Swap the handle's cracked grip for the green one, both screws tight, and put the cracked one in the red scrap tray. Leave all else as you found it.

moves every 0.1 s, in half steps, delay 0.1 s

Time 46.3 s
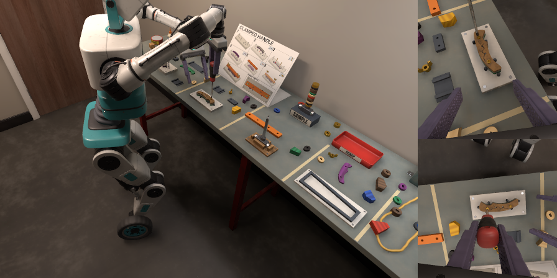C543 R515669548500600500476500597033e493591477 L497703578526582449411500455090e415639651

R500500497500608500500
R500500497500608500500e479474510
R499498498500608500500
R497498497500606500500
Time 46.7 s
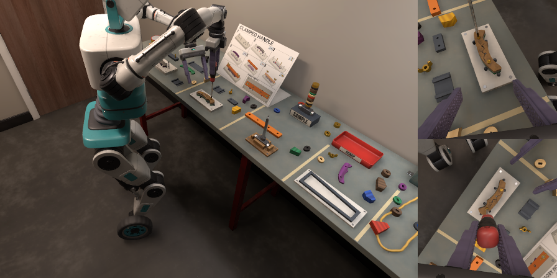C543 R515669548500600500555500583033e489586479 L497703578526582449411500455090e415639651

R497500497500594500500
R499500498500576500500
R500500500498542501500
R500498500500514500500
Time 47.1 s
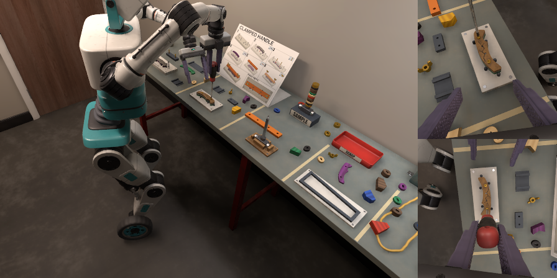C543 R514669547500600500590500543033e486583480 L497703578526582449411500455090e415639651

hold
hold
R500504500
R500508500
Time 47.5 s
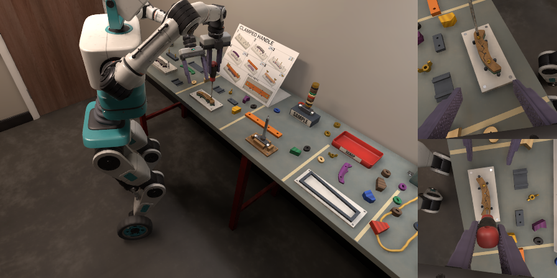C543 R514670547500600500591500541033e486583480 L497703578526582449411500455090e415639651

R500510500
R500508500500494500500
R501504502500464500500
R501504502500430500500
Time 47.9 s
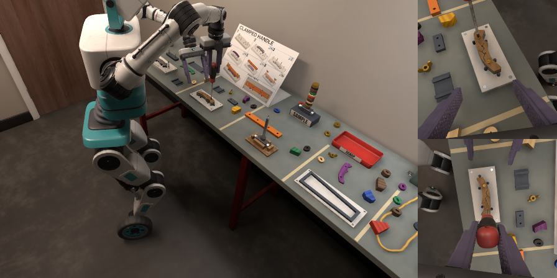C543 R514671547500600500586500551033e487584480 L496703578526582449411500455090e415639651

R501504502501408502500
R501504502501396502500e521522490
R501504502500390500500
R500504503500390500500
